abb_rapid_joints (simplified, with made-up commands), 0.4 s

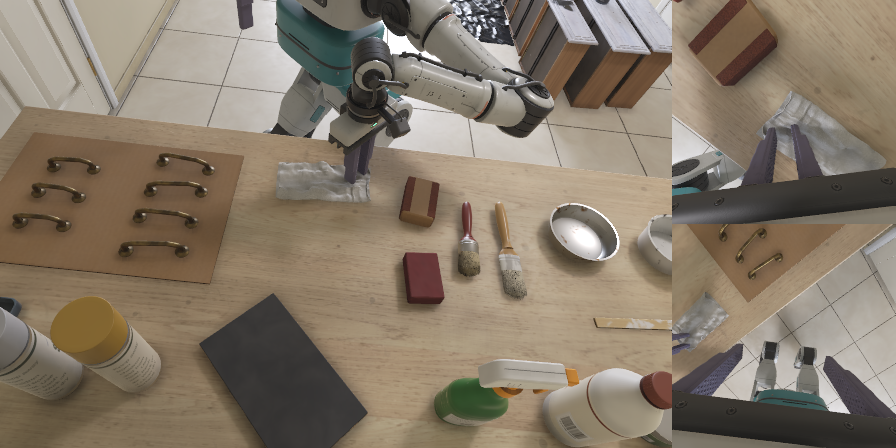R joints 136 -2 -97 70 -43 98 -107, 366 70 251, 0 0 -100, 0 -100 0, 128. L joints -8 82 23 130 95 -109 -47, 290 386 24, -4 0 -100, 100 8 -4, 24. Torso joints 228. Camera 728 748 666, -41 -37 -83, -75 65 8
T_ROB_R: MoveAbsJ [136.3,-2.4,-97.2,70.0,-43.5,97.8,-107.2], v10, fine, tool0;
T_ROB_R: g_MoveTo 128.0;
T_ROB_L: MoveAbsJ [-7.8,82.0,23.1,130.0,95.3,-108.6,-46.7], v10, fine, tool0;
T_ROB_L: g_MoveTo 23.7;
Set_torso [227.7];

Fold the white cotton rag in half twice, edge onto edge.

T_ROB_R: MoveAbsJ [136.1,-2.5,-97.3,70.3,-43.6,97.5,-107.1], v10, fine, tool0;
T_ROB_L: MoveAbsJ [-12.8,79.8,25.6,131.3,92.3,-108.1,-47.5], v50, fine, tool0;
T_ROB_L: g_MoveTo 41.6;
Set_torso [229.7];
